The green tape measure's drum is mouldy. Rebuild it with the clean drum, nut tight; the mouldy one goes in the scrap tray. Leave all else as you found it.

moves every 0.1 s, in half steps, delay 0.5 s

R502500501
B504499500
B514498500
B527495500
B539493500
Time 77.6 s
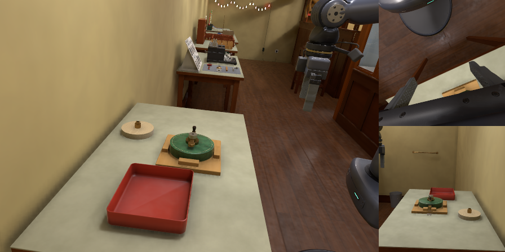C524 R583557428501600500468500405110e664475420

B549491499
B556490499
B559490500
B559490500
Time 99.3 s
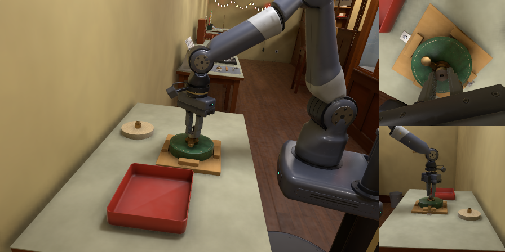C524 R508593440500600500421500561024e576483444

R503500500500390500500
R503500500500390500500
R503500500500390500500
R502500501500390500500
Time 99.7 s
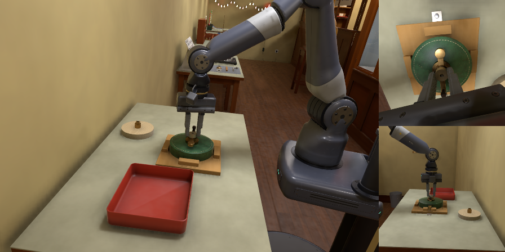C524 R508593440500600500402500482024e576483444

R502500501500388500500
R503500502502390501500
R503500502502390501500
R503500502503388500500
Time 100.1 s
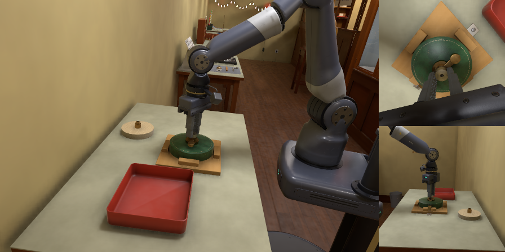C524 R508593440500600500447500415024e576483444

R503500502503390500500
R502500501502390501500
R502500501502390501500
R502500501502390501500
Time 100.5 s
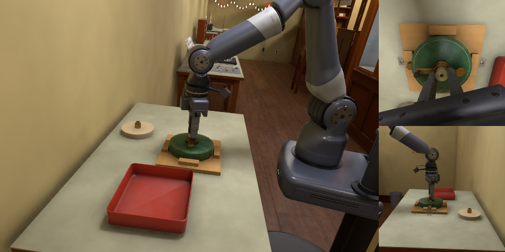C524 R508593440500600499528500404024e576483444

R500500503500390500500
R500500503500390500500
R500500503502390501500
R500500503502388501500
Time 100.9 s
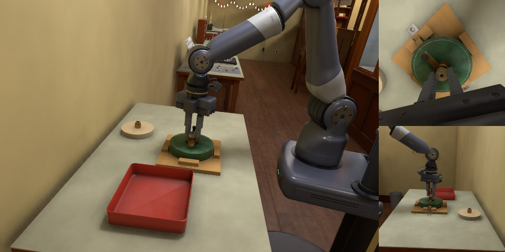C524 R508593440500600500590500457024e576483444

R500500503502390501500
R500500503499398502500
R500500503500436500500
R500500503502478501500
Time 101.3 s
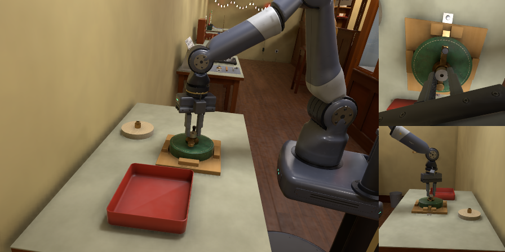C524 R508593440501600500593500537024e576484444

hold
hold
R502500501500500500510
R502500501500500500509
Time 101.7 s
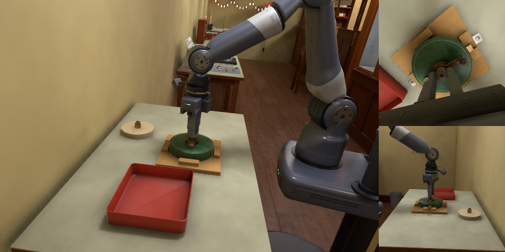C524 R508593440500600500540500591024e576483444

hold
hold
R500498500500526500500
R500498500500570500500
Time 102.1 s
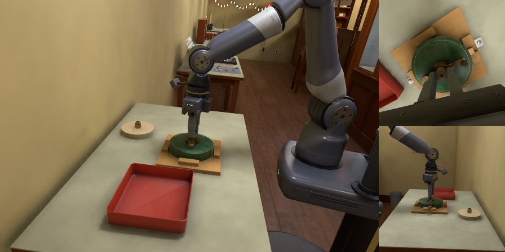C524 R508593440500600500537500593024e576483444

R502498501499598502500
R502498501499608502500
R502500501498610499500
R502500501498610499500
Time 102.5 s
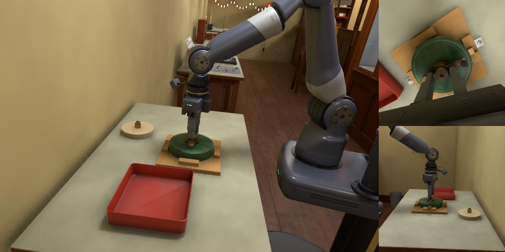C524 R508593440500600500539500592033e576483444

R502498501500612500500
R502498501500610500500
R502500501500610500500
R502500501498610499500
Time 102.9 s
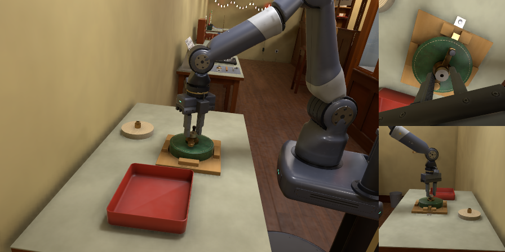C524 R508593440500600500591500542033e576483444

R502498501497610500500
R502498501499612502500
R502498501500610500500
R502500501498608499500
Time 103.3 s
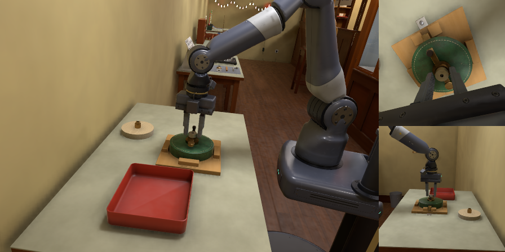C524 R508593440500600500592500461033e576483444

R502500501498610499500
R502500501500612500500
R502498501500610500500
R502498501499610502500
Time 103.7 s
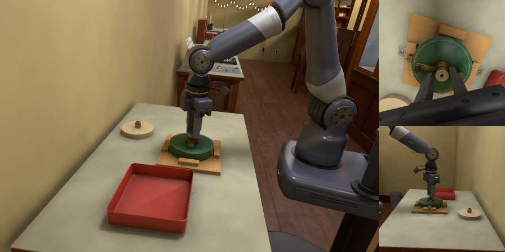C524 R508593440500600500532500405033e576483444

R502498501499610502500
R503500500498612499500
R502500501498610499500
R502498501500610500500
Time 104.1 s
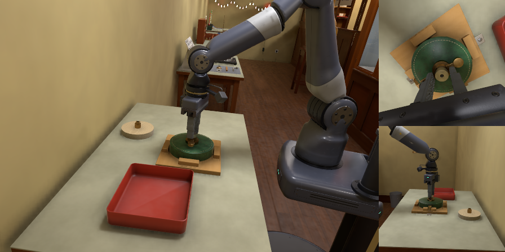C524 R508593440500600500451500413033e576483444

R502498501500610500500
R502498501499610502500
R502500501499610502500
R502500501500610500500
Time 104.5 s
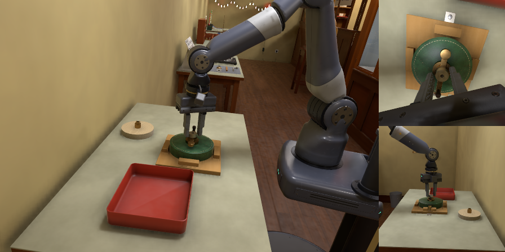C524 R508593440500600500402500478033e576483444

R500500500498584499500
R500498500500542500500
hold
hold
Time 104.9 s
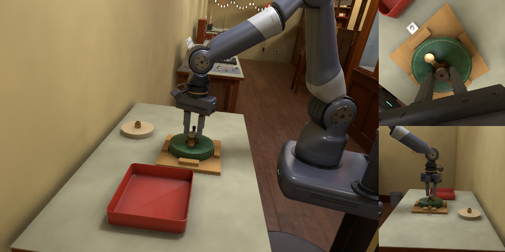C524 R508593440500600500418500558033e576483444

hold
R502500501500500500467
hold
hold
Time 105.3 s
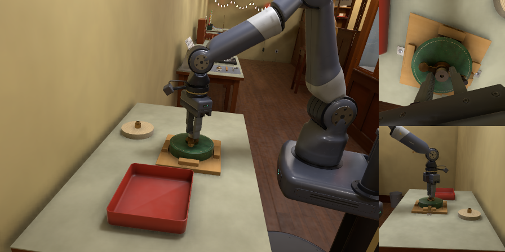C524 R508593440500600500456500590033e576483444

hold
R502498501499474502500
R502498501500430500500
R502498501500400500500
R502498501500390500500
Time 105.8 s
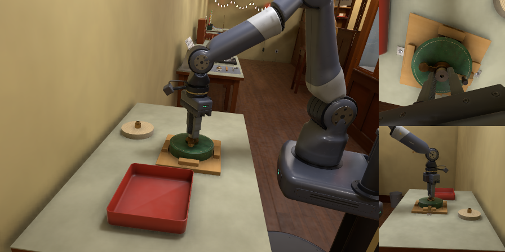C524 R508593440500600500456500590025e576483444

R502498501500392500500
R502498501500390500500
R502498501502390501500
R502498501502388501500
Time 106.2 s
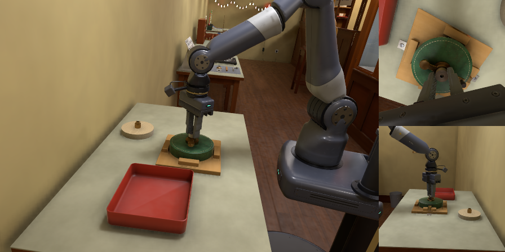C524 R508593440500600500435500576025e576483444

R502498501500390500500
R502498501500390500500
R502498501502390501500
R502498501502388501500
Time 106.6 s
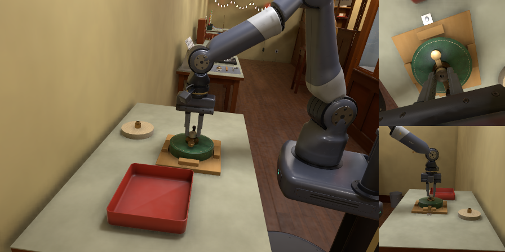C524 R508593440500600500400500504025e576483444

R502498501500388500500
R502498501500390500500
R500498500502392501500
R500498500502390501500
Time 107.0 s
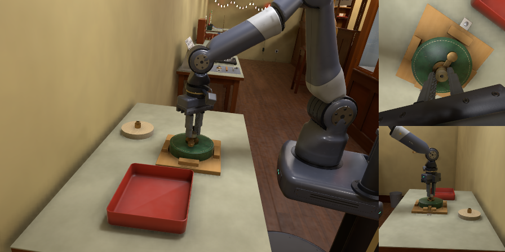C524 R508593440500600500430500428025e576483444

R500498500502388501500
R502498501502390501500
R502498501502390501500
R502498501502390501500
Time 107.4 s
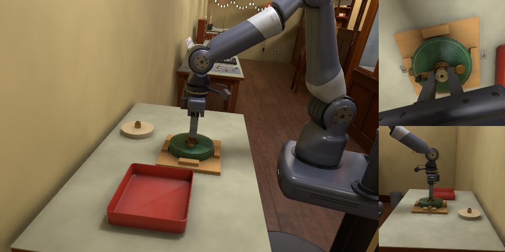C524 R508593440500600500507500400025e576483445

R502498501502388501500
R502498501500388503500
R502498501500390503500
R502498501502390501500
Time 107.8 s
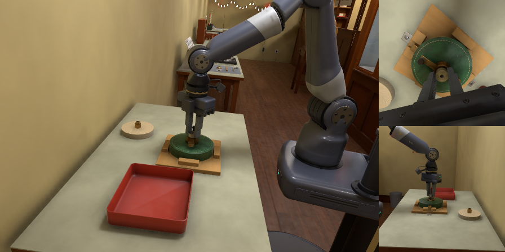C524 R508593440500600500579499439025e576483444

R502498501502390501500
R502498501500388500500
R502498501500414500500
R502498501500460500500
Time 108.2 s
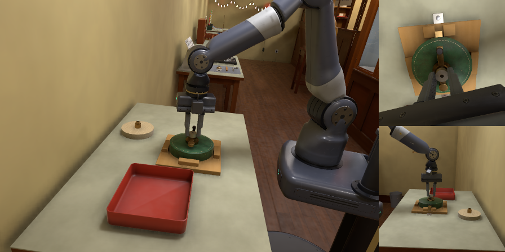C524 R508593440500600500598500518025e576483444

hold
hold
R502498501499500502510
R502498501500500500508
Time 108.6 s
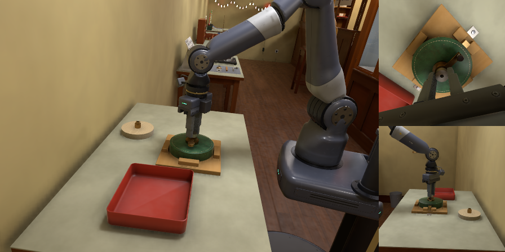C524 R508593440500600500552500585025e576483444

R502498501500500500500
hold
R502500501500508500500
R502500501500546500500
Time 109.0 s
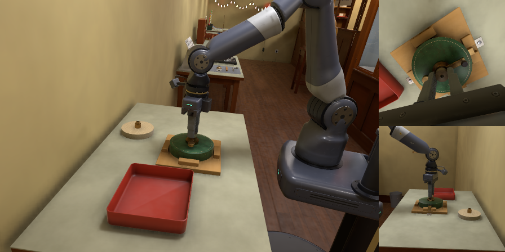C524 R508593440500600500537500593025e576483444

R502498501500588500500
R503498500500608500500
R503498500499610502500
R502500501499610502500
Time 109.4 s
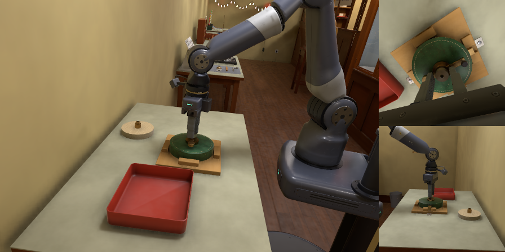C524 R508593440500600500536500593033e576483444

R500500503498610499500
R502500501498610499500
R502498501500610500500
R502498501500610500500
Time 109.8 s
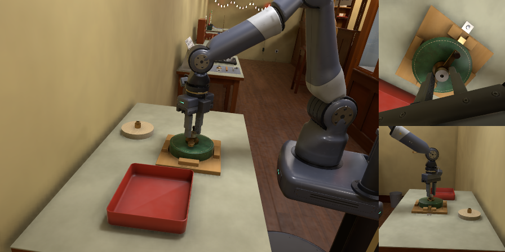C524 R508593440500600500580500560033e576483444

R502498501497612500500
R502498501497612500500
R502498501500610500500
R502500501500610500500
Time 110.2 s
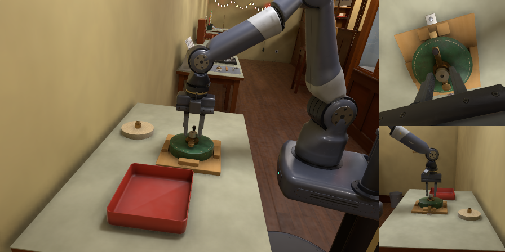C524 R508593440500600500598500481033e576483444

R502500501498610499500
R502500501498610499500
R502498501500610500500
R503498500500610500500
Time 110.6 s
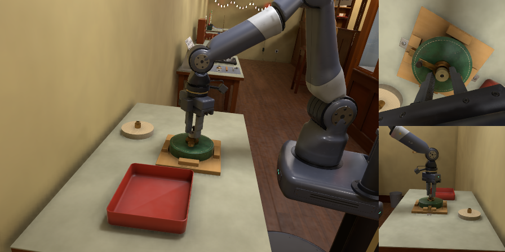C524 R508593440500600500551500414033e576483445

R503498500499610502500
R502500501499610502500
R502500501498610499500
R502500501498610499500
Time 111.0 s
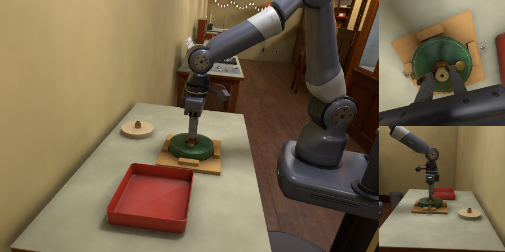C524 R508593440500600500470500404033e576483444

R502498501500602500500
R502498501500564500500
hold
R502498501500504500500
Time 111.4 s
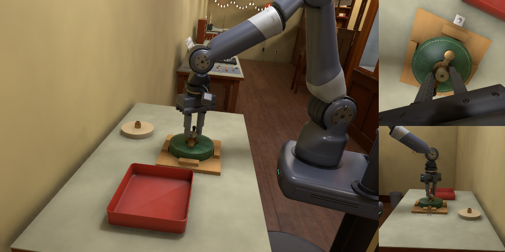C524 R508593440500600500409500458033e576483444

R502498501
hold
R502500501499498502467
hold
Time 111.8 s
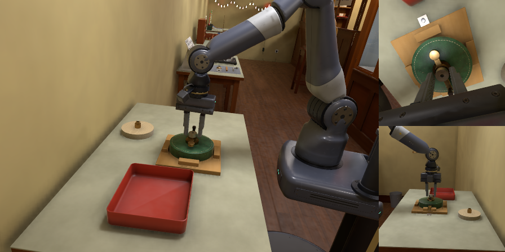C524 R508593440500600500403500525033e576483444

R502498501500500500500
hold
R502498501500492500500
R502498501500454500500
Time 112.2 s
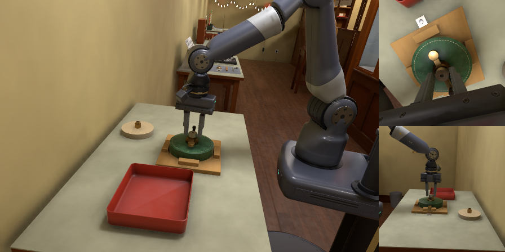C524 R508593440500600500404500527033e576483444

R502498501502412501500
R502498501502394501500
R502498501500390500500
R502498501500390500500
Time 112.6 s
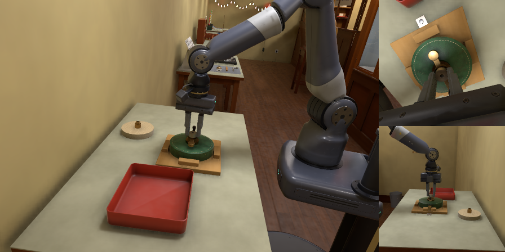C524 R508593440500600500404500527024e576483444

R502498501502390501500
R502498501502390501500
R502498501500388500500
R502498501500388500500
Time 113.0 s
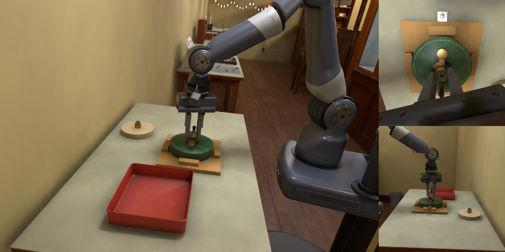C524 R508593440500600500404500472024e576483444

R502498501502390501500
R502498501502390501500
R502498501502390501500
R502498501502388501500
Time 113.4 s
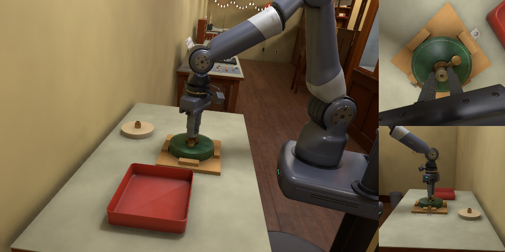C524 R508593440500600500456500410024e576483444

R502498501502390501500
R502498501502390501500
R502498501502390501500
R502498501502388501500
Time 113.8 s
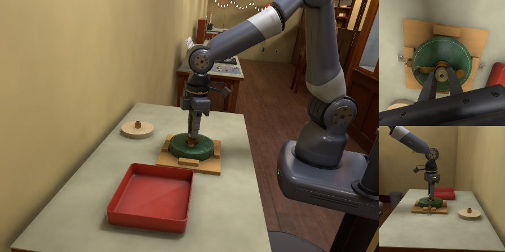C524 R508593440500600499537499407024e576483445

R502498501502390501500
R502498501500390503500
R502498501499390502500
R503498502500390500500
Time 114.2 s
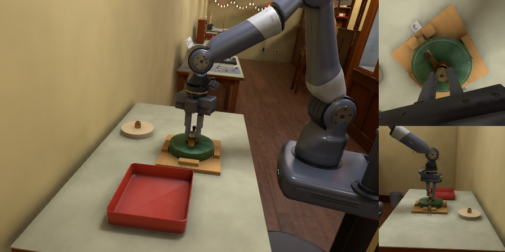C524 R508593440500600499594499466024e576483444

R502500501502396501500
R502498501502438501500
R502494501500478500500
hold
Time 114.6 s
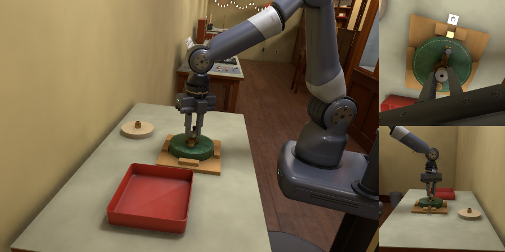C524 R508593440500600500588500548024e576483444

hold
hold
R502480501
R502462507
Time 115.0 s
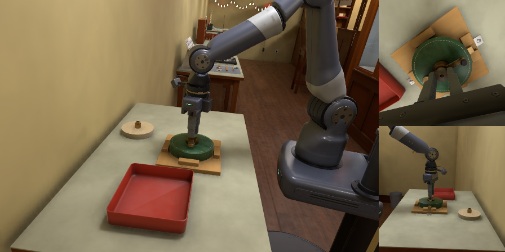C524 R508593440500600500538500592024e576483444

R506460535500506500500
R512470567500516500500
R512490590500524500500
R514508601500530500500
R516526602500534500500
